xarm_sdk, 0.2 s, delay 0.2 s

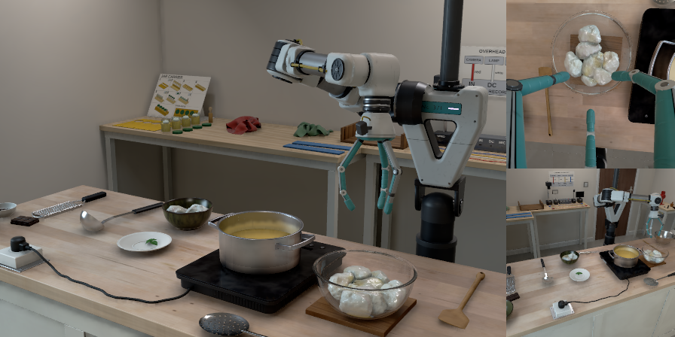R 596 2 226, 16 7 -98, -50 -86 -14, 79, tips 0 -46 199, 39 22 199, -40 23 199. Base. Camera 1850 446 646, -83 -50 -25, -51 86 -1
arm.set_servo_cartesian([596.0, 1.6, 226.3, -171.9, -5.9, -31.1])
arm.set_gripper_position(382)
arm.move_thumb(0.0, -45.5, 199.4)
arm.move_index(39.4, 22.5, 199.1)
arm.move_middle(-40.0, 23.1, 199.4)
base.move(0.0, 0.0, 0.0)

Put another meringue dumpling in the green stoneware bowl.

arm.set_servo_cartesian([647.3, 6.4, 149.3, -166.0, 2.3, -33.3])
arm.set_gripper_position(361)
arm.move_thumb(0.0, -43.5, 199.4)
arm.move_index(37.4, 21.5, 199.1)
arm.move_middle(-38.0, 22.1, 199.4)
base.move(-0.1, 0.1, 0.0)
